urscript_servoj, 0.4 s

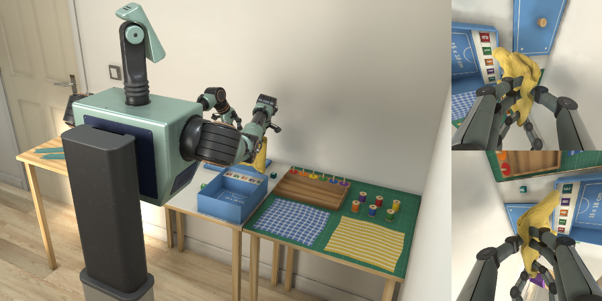R joints 58 -12 45 5 -74 -170, 770 -51 1064, 45 28 -85, -89 10 -44, 2, tips 0 -11 146, 12 9 146, -12 9 147. L joints 58 -12 44 5 -73 -169, 772 52 1062, 45 -27 -85, 89 10 44, 1, tips 0 9 145, 12 -10 145, -12 -7 147. Torso joints 814. Base. Camera -761 -713 1819, 79 43 -44, 48 -88 0
servoj([1.0092, -0.2174, 0.7845, 0.0932, -1.2852, -2.9606]) # right
rq_move(250) # right
set_thumb([0.000, -0.011, 0.146]) # right
set_index([0.012, 0.009, 0.146]) # right
set_middle([-0.012, 0.009, 0.147]) # right
servoj([1.0133, -0.2160, 0.7721, 0.0927, -1.2755, -2.9553]) # left
rq_move(254) # left
set_thumb([0.000, 0.009, 0.145]) # left
set_index([0.012, -0.010, 0.145]) # left
set_middle([-0.012, -0.007, 0.147]) # left
set_torso([0.814])
set_base([0.000, 0.000, 0.0000])

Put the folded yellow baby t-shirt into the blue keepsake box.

servoj([1.0106, -0.2189, 0.8050, 0.0907, -1.3045, -2.9574]) # right
rq_move(255) # right
set_thumb([0.000, 0.016, 0.131]) # right
set_index([0.012, -0.010, 0.137]) # right
set_middle([-0.012, -0.011, 0.136]) # right
servoj([1.0172, -0.2182, 0.7913, 0.0903, -1.2973, -2.9509]) # left
rq_move(255) # left
set_thumb([0.000, -0.013, 0.132]) # left
set_index([0.012, 0.006, 0.138]) # left
set_middle([-0.012, 0.014, 0.137]) # left
set_torso([0.785])
set_base([0.000, 0.000, -0.0003])
